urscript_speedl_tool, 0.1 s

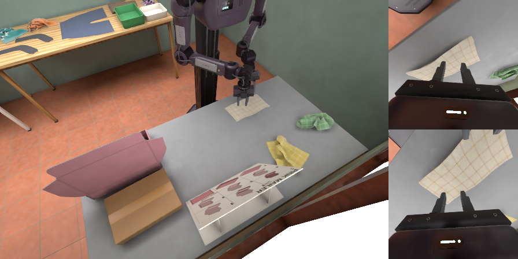R 255 809 733, 9 99 -10, 99 -10 -12, 35. L 324 814 845, 18 91 -38, 97 -23 -8, 37. Base. Camera 885, -4 83 56, 100 4 0

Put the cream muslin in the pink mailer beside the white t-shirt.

speedl(in_tool([-0.016, 0.073, 0.014, 0.10, 0.14, -0.63]), a=5) # right
rq_move(173) # right
speedl(in_tool([-0.030, -0.035, 0.007, -0.01, 0.04, -0.68]), a=5) # left
rq_move(169) # left
set_base([0.000, 0.000, 0.00])
